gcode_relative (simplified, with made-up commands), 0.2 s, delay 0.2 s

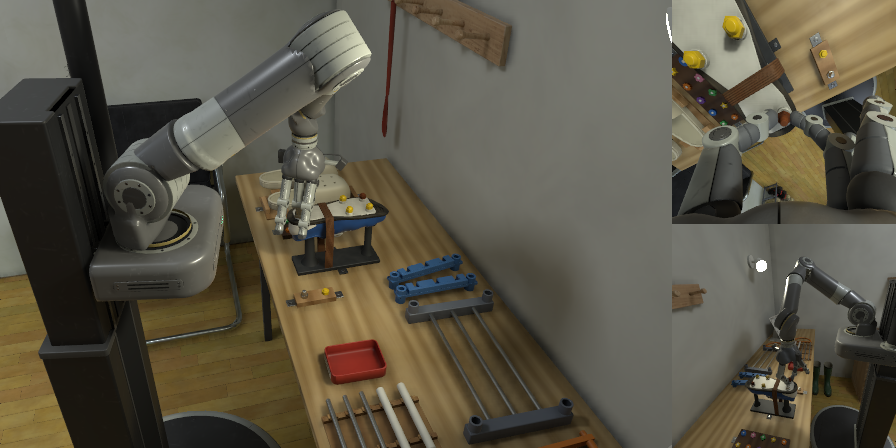R 343 315 193, 0 0 -100, -36 -93 0, 14, tips 0 -20 175, 30 108 170, 0 17 178, -30 101 174. Base. Camera 305 -910 937, 8 84 -54, 100 -8 2

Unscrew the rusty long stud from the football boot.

G91 G1 X-0.3 Y-0.7 Z-0.2 A0.0 B0.1 C-21.2 S27.3
M100 (thumb) 0.0 -2.1 0.0
M100 (index) 0.0 8.2 -6.6
M100 (middle) 0.0 4.5 0.0
M100 (ring) 0.0 13.1 -9.1
